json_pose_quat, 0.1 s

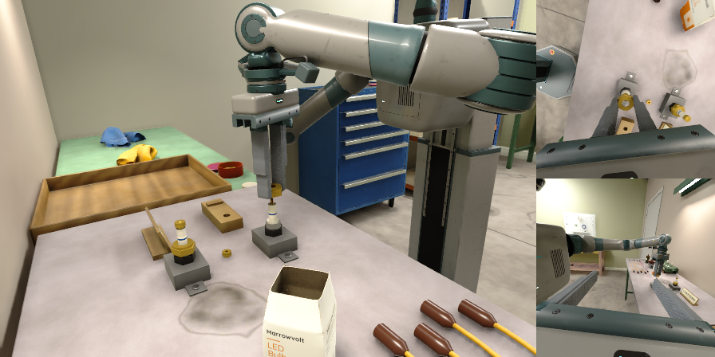R 455 -135 290, -11 99 -10, 99 10 -8, 128. L 659 352 118, 0 0 -100, 80 60 0, 34. Camera 834 903 333, -28 -90 -32, -95 31 -5
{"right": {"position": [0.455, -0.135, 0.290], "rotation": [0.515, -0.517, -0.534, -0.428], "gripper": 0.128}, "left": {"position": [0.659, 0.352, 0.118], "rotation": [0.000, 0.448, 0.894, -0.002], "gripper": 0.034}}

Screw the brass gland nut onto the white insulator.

{"right": {"position": [0.455, -0.135, 0.291]}, "left": {"position": [0.659, 0.352, 0.114], "rotation": [0.000, 0.447, 0.895, -0.002], "gripper": 0.026}}
